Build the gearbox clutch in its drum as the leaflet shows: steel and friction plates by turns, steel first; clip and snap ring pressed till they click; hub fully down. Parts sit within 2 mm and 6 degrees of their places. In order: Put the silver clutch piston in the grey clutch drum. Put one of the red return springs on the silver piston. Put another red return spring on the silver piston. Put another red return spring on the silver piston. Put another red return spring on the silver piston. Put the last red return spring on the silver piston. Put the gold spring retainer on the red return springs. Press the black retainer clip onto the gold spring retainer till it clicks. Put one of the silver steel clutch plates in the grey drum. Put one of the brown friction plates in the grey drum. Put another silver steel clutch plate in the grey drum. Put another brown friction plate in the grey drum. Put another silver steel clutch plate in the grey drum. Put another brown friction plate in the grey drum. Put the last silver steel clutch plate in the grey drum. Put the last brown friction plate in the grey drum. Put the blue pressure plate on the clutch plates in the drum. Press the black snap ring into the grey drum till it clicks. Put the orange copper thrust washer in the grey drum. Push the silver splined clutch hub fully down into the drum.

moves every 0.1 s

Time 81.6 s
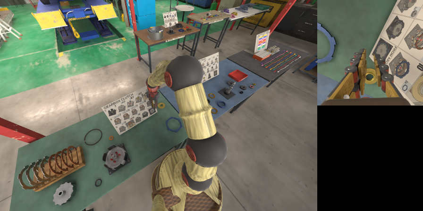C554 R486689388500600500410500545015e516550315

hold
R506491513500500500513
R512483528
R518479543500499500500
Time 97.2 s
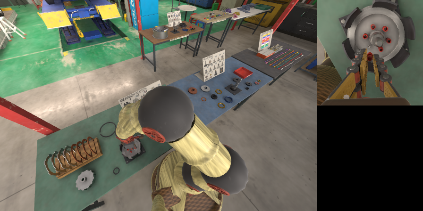C554 R450702306500600501477499597011e500545280

R501512499
R502513499500500501500
R502513499
R501512499
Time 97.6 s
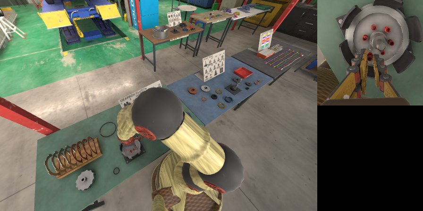C554 R450708306500600500477499597011e496548282

R501510499
R501509499
R501507499
R501506499
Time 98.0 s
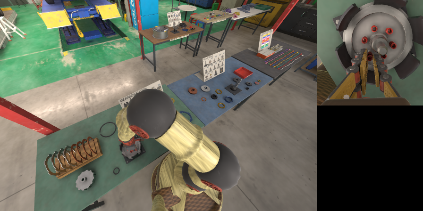C554 R450713306500600501477499597011e493551284

R502506500
R502505500
R502506500
hold
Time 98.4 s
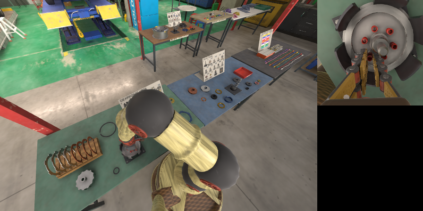C554 R449714307499600500477499597011e492552285

hold
hold
R501504499500500500515
R501504499500500500505
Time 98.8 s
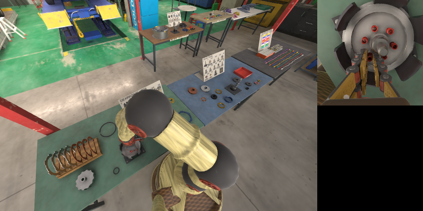C554 R449714307499600500476500597011e491552285

hold
hold
R501497499
R503490499
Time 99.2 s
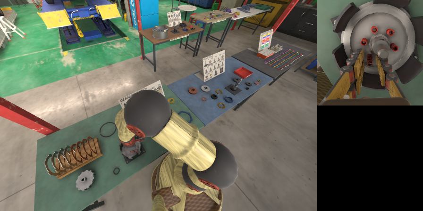C554 R450716306500600500477500597026e492553284

R502483499
R501476499
R501472500
R501473500
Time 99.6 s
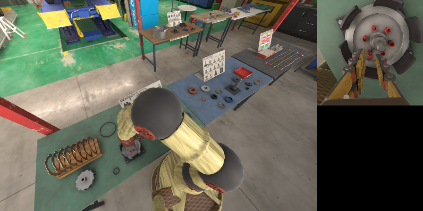C554 R450707306499600500476499597017e498547281

R501478500
R501487499
hold
hold
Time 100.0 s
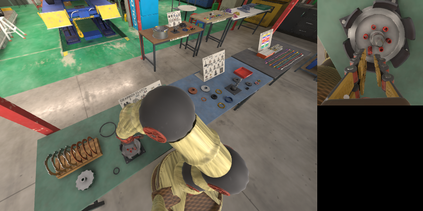C554 R450701306499600500476500597016e501545280

hold
R512492508500500500536
R524486519
R537487531
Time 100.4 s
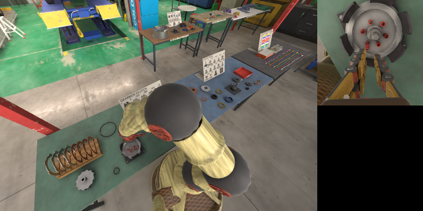C554 R455699310499600500476500597016e506543280

R546494538
R550499542
R551502542
R551502542
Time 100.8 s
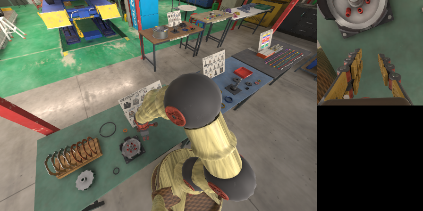C554 R474698327498600499476500597038e514542286

R550503542
R549503544
R547503546501499498500
R545503549
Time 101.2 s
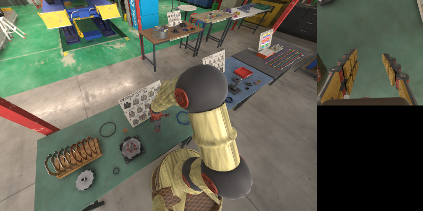C554 R494700346498600499476501597052e521543295

R542503552
R538503554
R534503556
R531504558
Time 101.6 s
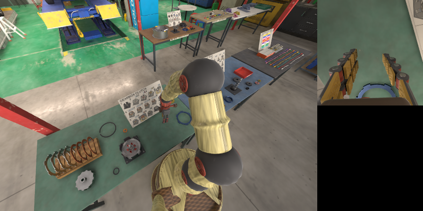C554 R509702368499600499475501597052e526548309

R528504560502499499500
R524503562
R520503563
R518503563501500499500
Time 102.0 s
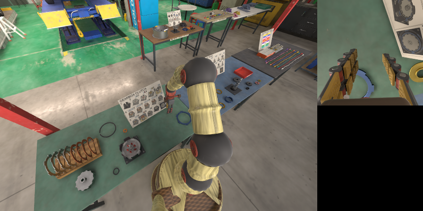C554 R519703394499600500475500597052e530557324

R517504563
R516505564
R515507563
R514511559
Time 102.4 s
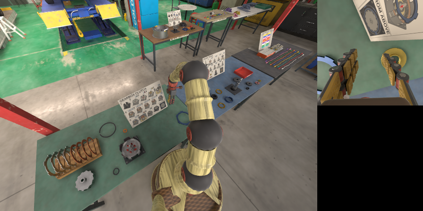C554 R526706420500600499475501597052e533570340

R513515552
R509520537
R505520521502499500500
R501512508
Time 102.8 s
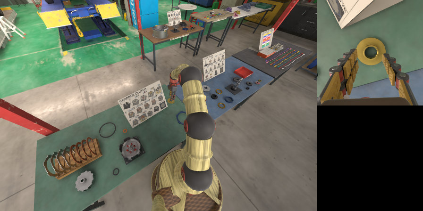C554 R530714436500600499474501597052e534583350

hold
R499498499
hold
hold
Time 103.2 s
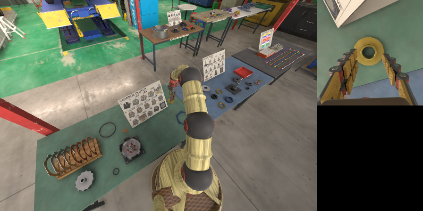C554 R531715437500600500474500596052e535584351

hold
R499499499
hold
hold
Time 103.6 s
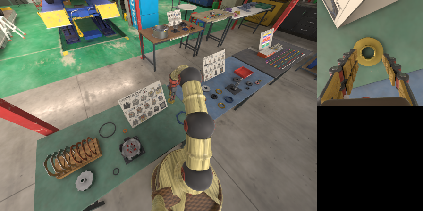C554 R530715437500600500474500596052e534584351

hold
R500510497
R501522495500500499500
R501525496
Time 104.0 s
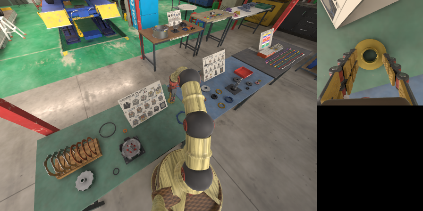C554 R531722436500600500474500597052e534587353

R501516499500500500500
R501508498
R500501498
hold
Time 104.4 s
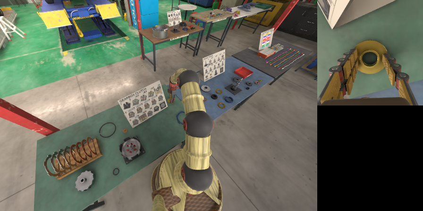C554 R531725436500600500474500596052e534590354

hold
R500499499
hold
R500499499500500500460
R501499499500500500460
R501499499500500500460
hold
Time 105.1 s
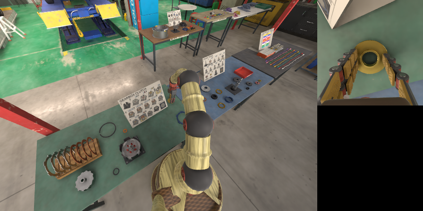C554 R531725437500600500474500596050e535590354

hold
R501499498500500500460
R500499498500500499460
hold
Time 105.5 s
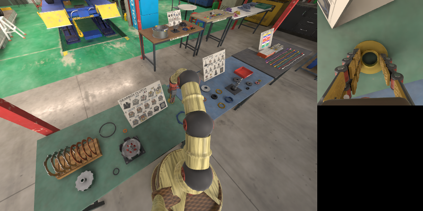C554 R531725437500600500474500596039e534590354

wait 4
R500499499500500500514
R500499499500500500509
hold
hold
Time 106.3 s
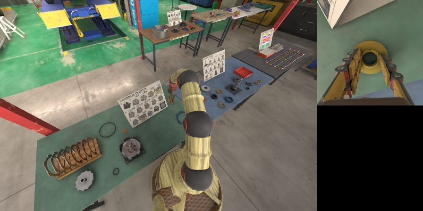C554 R531725437500600500474500597039e534590354

hold
hold
hold
hold
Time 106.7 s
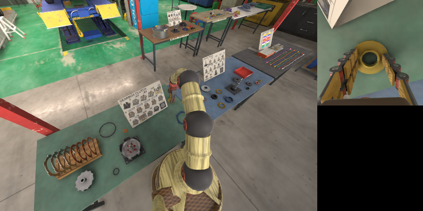C554 R531725437500600500474500597049e534590354

hold
hold
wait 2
R500496498
R500489498
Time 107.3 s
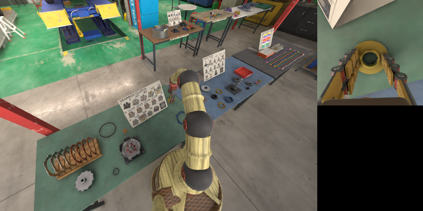C554 R531724436500600500474500597047e534590353

R499477494
R496464484
R492461468
R488466452499499500500
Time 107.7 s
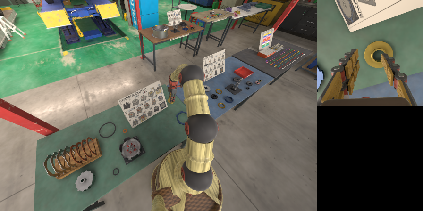C554 R529711427500600501474499596047e534578346

R486476441499499500500
R485485437
R485490437
R484492436
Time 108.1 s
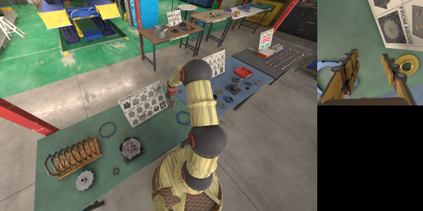C554 R523705402500600501473499596047e531562331

R484493436499499500500
R482493436
R479493437
R476493439
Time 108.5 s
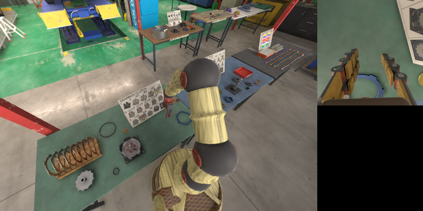C554 R514703376501600502472499596047e527551314

R472493441498499501500
R469493443
R466493445
R462493447
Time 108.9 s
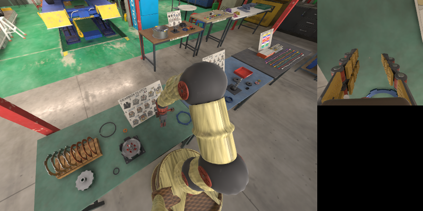C554 R500700352501600501472499596047e523545299

R459493450e485491476
R456493452499499501500
R454493454
R453494456
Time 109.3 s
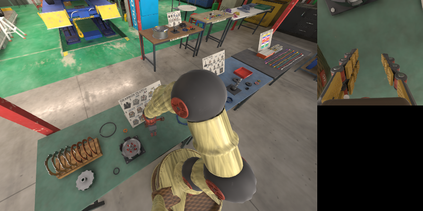C554 R481699333501600501471499596047e517542288

R452494457
R451494457
R451496458
R454499461499499501500
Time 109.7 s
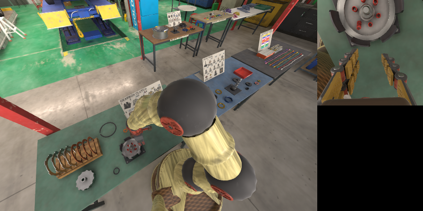C554 R461697315501600501471499596047e510542281

R462503467
R472508476
R484508485
hold
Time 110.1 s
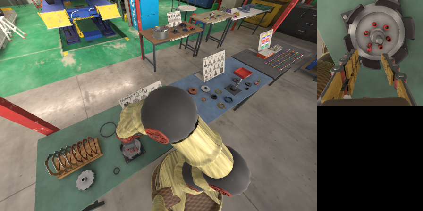C554 R451701306501600501470500595047e503544279

hold
hold
R501499499
hold
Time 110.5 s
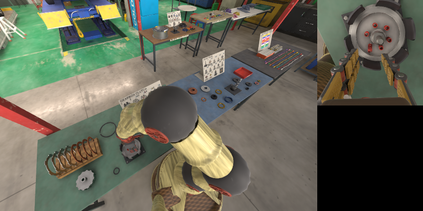C554 R451701306500600500470500595047e502544279

R501499499
hold
hold
R502495499500493501469
R501492498500485500500
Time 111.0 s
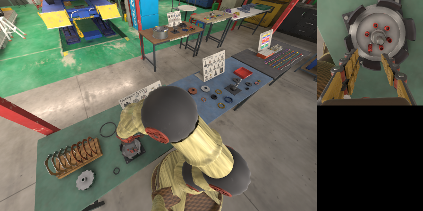C554 R451700306500600500466500594047e503544279

R501490498500478500500
R501490497500473500500
R503493495499471500500
R503498494499471500500
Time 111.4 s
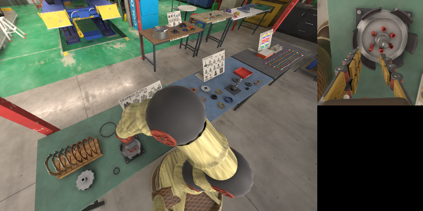C554 R451697305500600500434500575034e505543277

R502502495500471500500
R502505497500471501500
R502506497500472501500
R502506498500473500500
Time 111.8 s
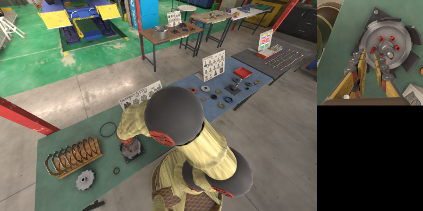C554 R452699304500600500409500542016e504543278

R502505498500476500500
R502504499500480500500
R502503499500483500500
R501502499500485501500
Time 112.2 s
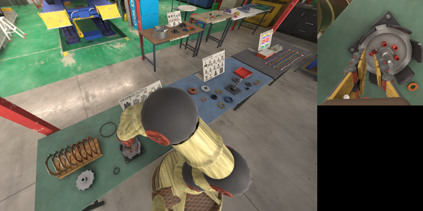C554 R452702303500600500401500511016e502544278

R501503499500486501500
R501503499500486500500
R501503499500486500500
R501503500500486500500
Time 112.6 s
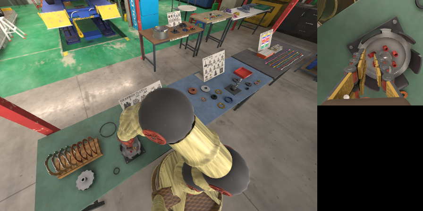C554 R452704303500600500400500490016e501545279

R501504500500486501500
R501504499500488501500
R502502499500493500500
hold
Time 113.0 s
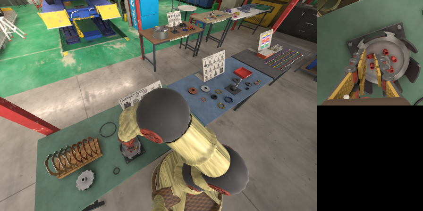C554 R452706303500600499403500474016e500547280

hold
hold
hold
R502498499
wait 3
R501502500
R501506500
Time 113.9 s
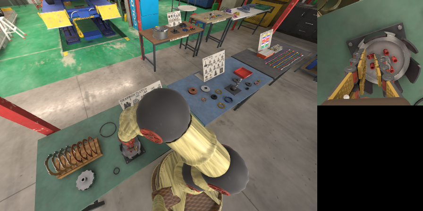C554 R452706303500600500403500474016e499547280

R501510499
R501512499
R501512499
R501510499
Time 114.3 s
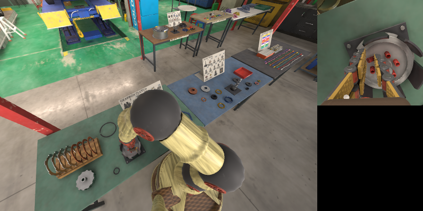C554 R452712303500600499403500474016e495550282

R501507499
R502505499
R501502500
R501500500
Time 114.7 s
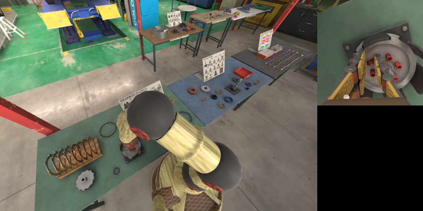C554 R452715303500600499403500474016e493552283

hold
hold
R500498499
R499498498
R498498498
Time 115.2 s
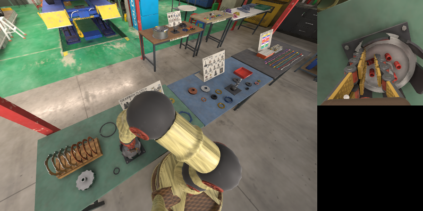C554 R451715303500600500403500474016e493552283

R498498499
R498498499
R498498498
R497498498
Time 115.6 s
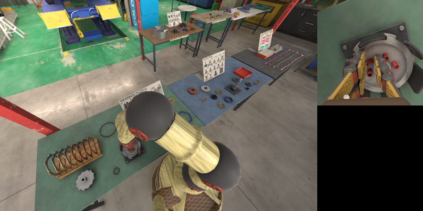C554 R450714303500600500403500474017e493552283

R497498498
hold
hold
hold
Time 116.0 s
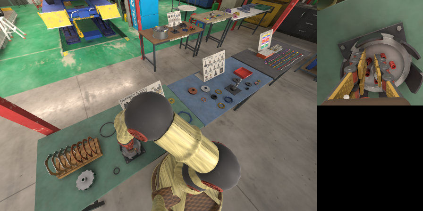C554 R449714303500600500403500474016e492552282

R501499499
R499498499
R499497499
R500495499
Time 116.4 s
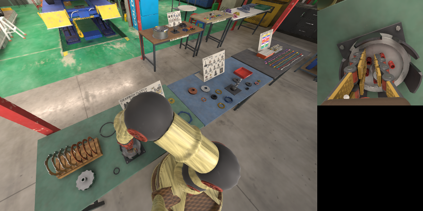C554 R448714302500600500403500474016e492552282

R501490499
R501487499
R502490499
hold
